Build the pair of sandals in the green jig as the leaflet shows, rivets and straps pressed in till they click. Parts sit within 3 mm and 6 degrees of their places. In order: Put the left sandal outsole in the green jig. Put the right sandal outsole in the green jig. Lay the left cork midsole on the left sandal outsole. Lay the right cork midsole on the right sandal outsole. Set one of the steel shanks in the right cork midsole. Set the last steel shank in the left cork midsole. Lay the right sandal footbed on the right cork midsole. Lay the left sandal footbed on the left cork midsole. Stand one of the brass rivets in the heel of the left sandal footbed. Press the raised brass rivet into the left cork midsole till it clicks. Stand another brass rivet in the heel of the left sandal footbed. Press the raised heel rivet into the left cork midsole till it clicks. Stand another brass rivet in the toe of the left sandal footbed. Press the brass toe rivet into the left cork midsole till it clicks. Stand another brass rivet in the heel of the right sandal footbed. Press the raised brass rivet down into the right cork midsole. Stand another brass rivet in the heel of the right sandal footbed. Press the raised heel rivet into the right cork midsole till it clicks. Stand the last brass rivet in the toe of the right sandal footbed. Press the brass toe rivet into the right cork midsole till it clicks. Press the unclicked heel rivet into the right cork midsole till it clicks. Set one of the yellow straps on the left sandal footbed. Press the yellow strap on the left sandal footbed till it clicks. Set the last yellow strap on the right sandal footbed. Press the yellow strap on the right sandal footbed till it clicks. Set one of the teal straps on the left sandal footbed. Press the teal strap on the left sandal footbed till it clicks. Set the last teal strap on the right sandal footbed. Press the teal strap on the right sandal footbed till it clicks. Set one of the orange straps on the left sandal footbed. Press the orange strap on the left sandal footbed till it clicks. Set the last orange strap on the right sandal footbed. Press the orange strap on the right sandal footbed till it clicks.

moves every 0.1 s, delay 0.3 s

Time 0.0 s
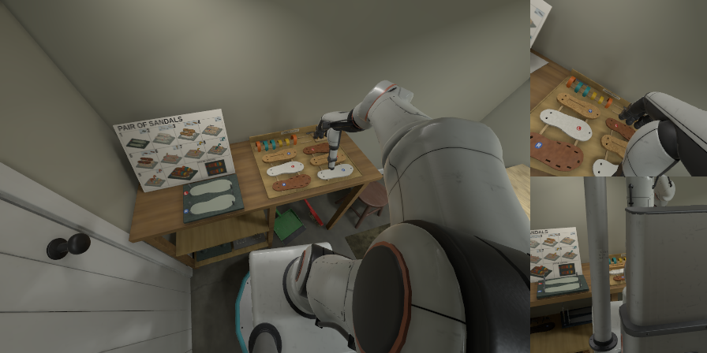C553 R558622373500600499487501599136t521485675i530648677m506649678r482650673l460647646e530534248 E493553

hold
B500500496
B501499487
B501497475
B502496462
B502495451
B502494442
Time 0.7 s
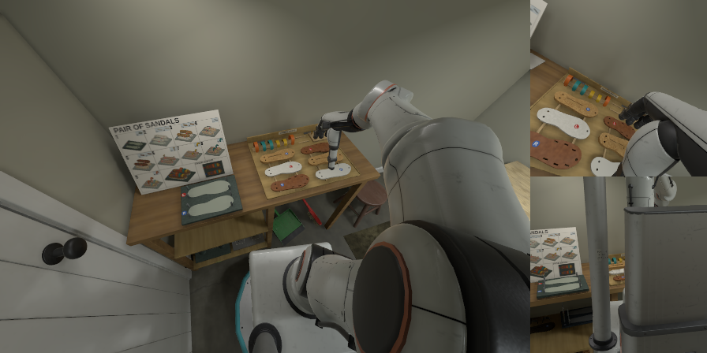C553 R558622373500600499487501599136t521485675i530648677m506649678r482650673l460647646e531534248 E493553

B503493434
B503492428
B503492425
B503492426
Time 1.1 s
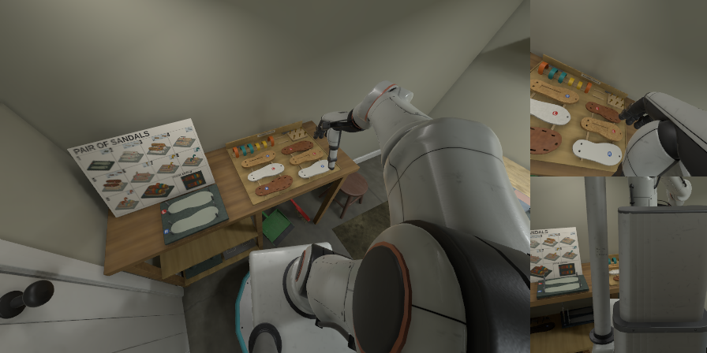C553 R558622373500600499487501599136t521485675i530648677m506649678r482650673l460647646e530534247 E493553

B503492427
B503492429
B503493436
B502495446
